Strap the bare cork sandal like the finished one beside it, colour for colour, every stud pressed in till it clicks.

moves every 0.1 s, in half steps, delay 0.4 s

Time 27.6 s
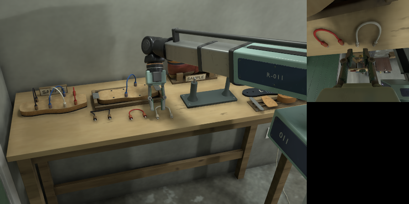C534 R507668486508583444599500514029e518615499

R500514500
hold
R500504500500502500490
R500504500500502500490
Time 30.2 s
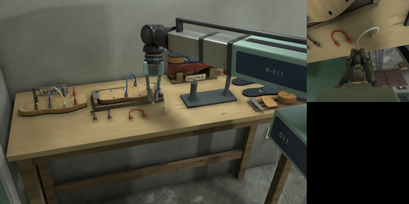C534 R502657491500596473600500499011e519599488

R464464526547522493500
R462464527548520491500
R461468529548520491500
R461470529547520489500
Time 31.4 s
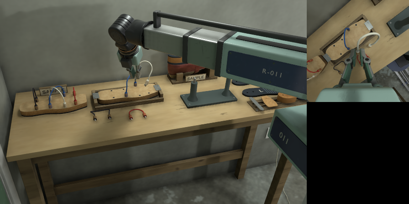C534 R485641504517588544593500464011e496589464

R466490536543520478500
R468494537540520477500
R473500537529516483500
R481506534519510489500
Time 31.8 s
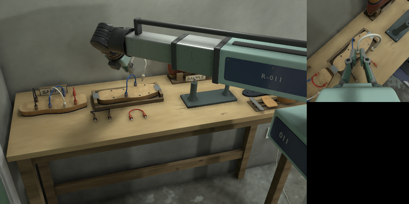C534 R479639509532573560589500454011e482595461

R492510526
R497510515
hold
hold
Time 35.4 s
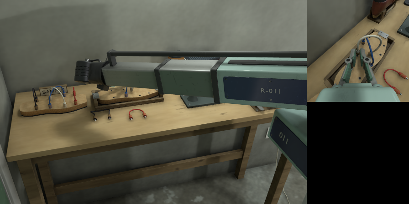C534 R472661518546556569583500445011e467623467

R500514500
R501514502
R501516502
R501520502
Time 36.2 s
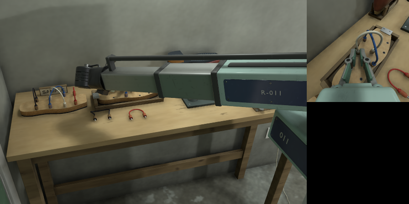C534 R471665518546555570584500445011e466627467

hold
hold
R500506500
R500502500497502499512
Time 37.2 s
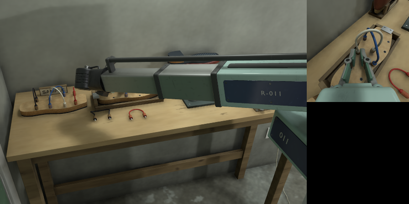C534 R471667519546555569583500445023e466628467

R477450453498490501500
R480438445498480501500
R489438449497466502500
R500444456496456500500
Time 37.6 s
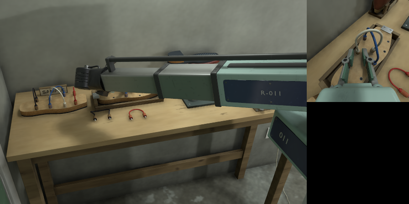C534 R471666517546556569583500445023e465626465

R509452467496452500500
R516460477496448500500
R519468482494448501500
R522474487494448501503
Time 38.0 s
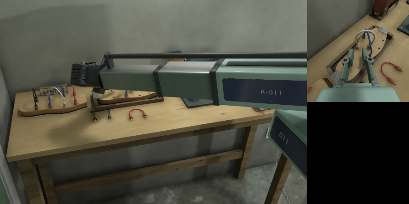C534 R468657509537557573589500455023e469617456

R524478490493448500500
R527482494495448499500
R528486496495448499500
R530490499496448500500
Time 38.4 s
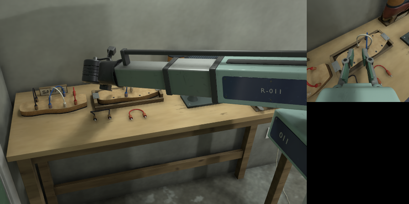C534 R470651506516560579598499480023e484611449

R531494501496448500500
R532498503495446499500
R533500504496446498500
R533504504495448496503
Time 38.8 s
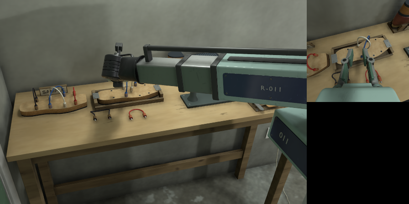C534 R474648505495562578600498508026e500607448

R532508507495448496500
R532512507495448496500
R531514510496448498500
R531518510496448498500
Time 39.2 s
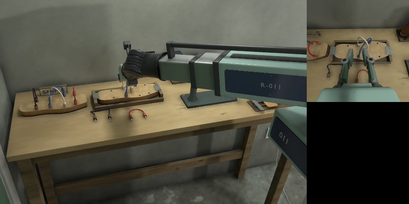C534 R479648505474565572593498536026e516605451

R530520512498448497500
R530524512497446495500
R529526513499446494500
R526530513499446494500
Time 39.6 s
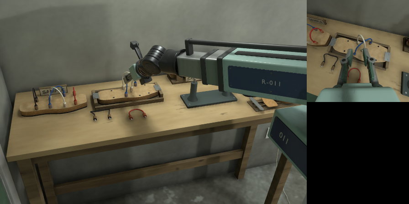C534 R484650506457567560580498560029e528606457

R522536515500448496500
R518540515498450497500
R511540515499464498500
R503538512499478498500
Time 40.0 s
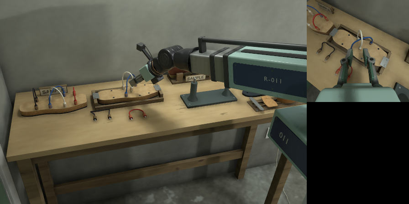C534 R488653508444570545560497580029e538608466

R496528509
hold
R496508505
hold
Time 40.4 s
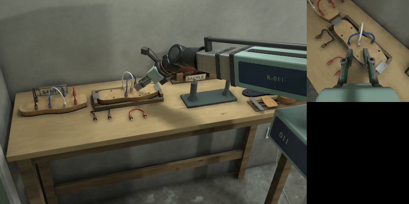C534 R491659510436571530539497592029e542613475

hold
hold
hold
R483504507501502502500
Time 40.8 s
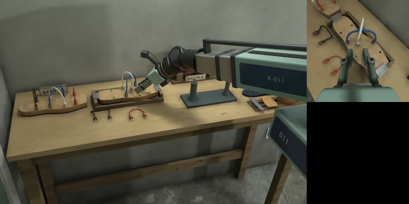C534 R491662511436571528537497593029e542615476

R467508515502502503497
R457512518
R460510519
R473506513
R485502506
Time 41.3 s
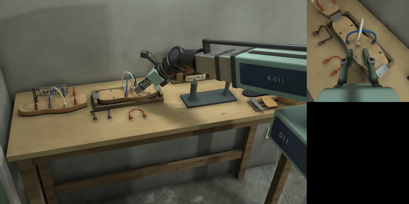C534 R490662512436571529537496593029e540615477

hold
R499500498501500502474
R500500500
hold
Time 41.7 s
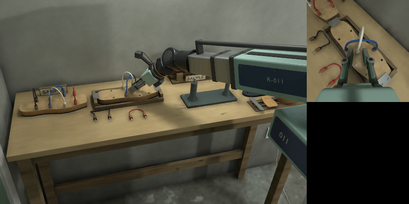C534 R484664515435570529538496593026e536617479

hold
hold
hold
R509492495497500495500
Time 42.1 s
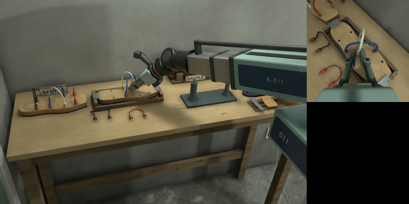C534 R483664515435570530538496593011e536617479

R517486490492498491500
R533484481488498484500
R542488476485498479500
R542496473487498478500
R536500479488498479500
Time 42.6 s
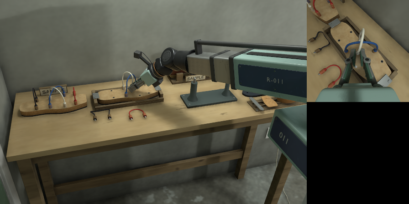C534 R484663514436571529537497593011e536616479

R522504487
R509504495
R502504499498500497500
R498502501
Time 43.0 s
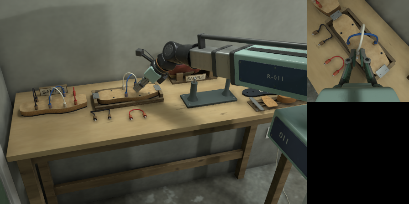C534 R490662510443579522536499593011e537611478

hold
hold
hold
R500502500
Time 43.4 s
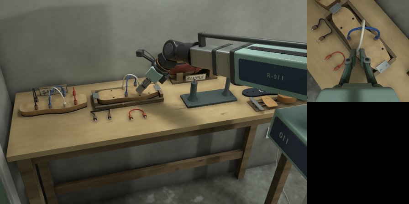C534 R492663510446582521536500593011e537610479

R500504500
R500506500
R500508500
R499510498
R499512498
R500512500
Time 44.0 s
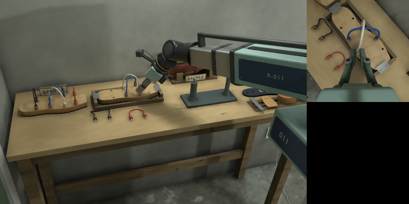C534 R491663510446582521536500593011e537610479

R500514500
hold
hold
hold
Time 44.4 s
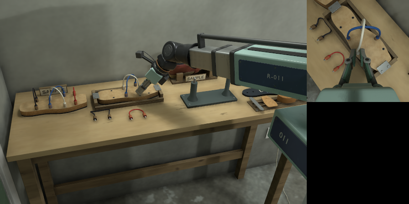C534 R491664510446582521536500593011e537611479

hold
R498510501
R498512501
R498518501
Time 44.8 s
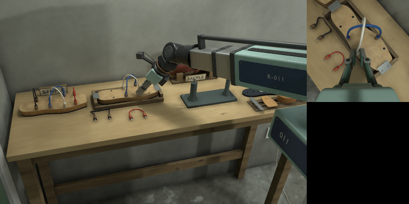C534 R492665510446581521536500593011e537612479

R497524502
R497524502
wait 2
R498508501
R498502501499500498512
R498500501
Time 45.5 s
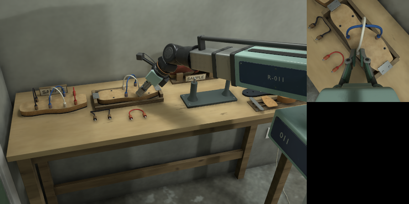C534 R491666510446581521536500593011e537613479

hold
hold
R502498499499502498500
R513490495494508490500
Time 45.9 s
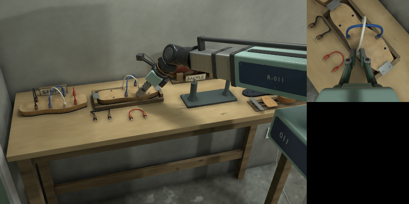C534 R491666510446581521536500593023e537613479

R525480488490518478500
R529476478485528470500
R525478472483532463500
R518482467481534463500
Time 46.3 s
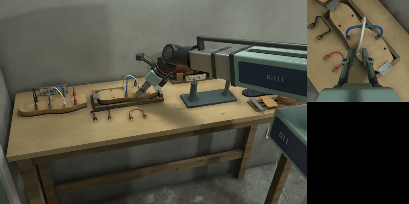C534 R492666510447582521537500593023e537613479

R509486464479534464500
R503488461477536465500
R497492458475536466500
R492494458474536467500
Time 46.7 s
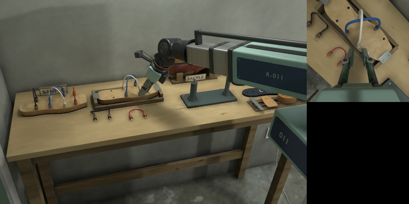C534 R496662506465592520550500586023e531605476

R488496459470534469503
R486500460469534470500
R482500462467534471504
R479502464466534473500
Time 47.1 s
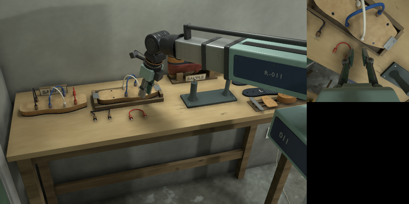C534 R496661499486598512566500575023e521601475

R477504465466534473500
R475506466465534476500
R474508467464534477500
R470510469463534480500
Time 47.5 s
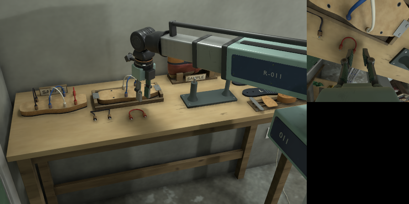C534 R493661493503600496579500562027e510600478

R468512472461534481500
R468514477460534484500
R467518482461534485500
R470522488469526490500
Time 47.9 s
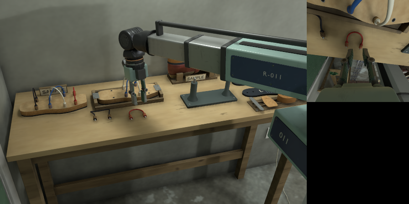C534 R489662488512596476589500546027e500603485

R472526495478518494500
R481524499
R489518502495504499500
hold
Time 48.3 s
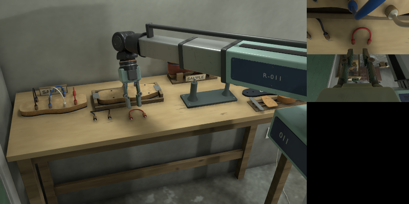C534 R484665485514588455596500530027e494610493

hold
hold
hold
R500518500
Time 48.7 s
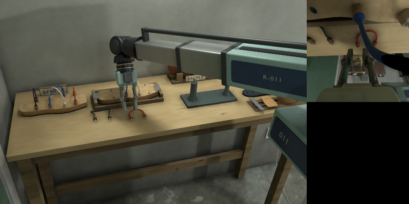C534 R482668485513586450597500526027e492614496

R500534500
R500544500
R500540500
R502526499
R500514500
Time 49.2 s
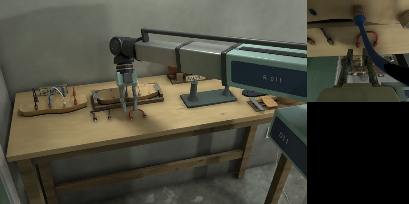C534 R482670485513586450597500526027e492615496

hold
R500504500500500500490
R500504500500500500490
R500504500500500500490
